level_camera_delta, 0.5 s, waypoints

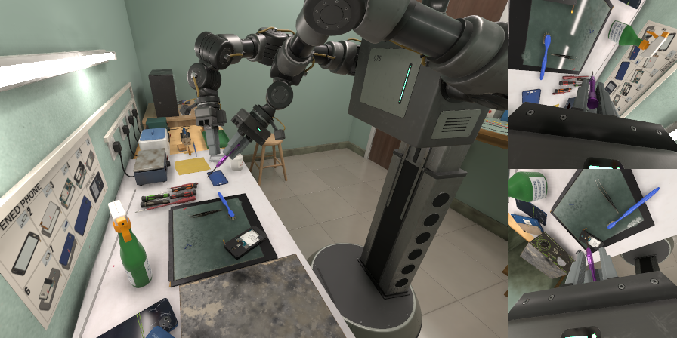R -117 277 624, 12 92 -37, 15 35 92, 26. L -69 276 607, -66 73 -20, -59 -66 -47, 15. Camera 521, 0 48 88, 100 0 0

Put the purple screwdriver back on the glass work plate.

R500500500 L491502509497507503485
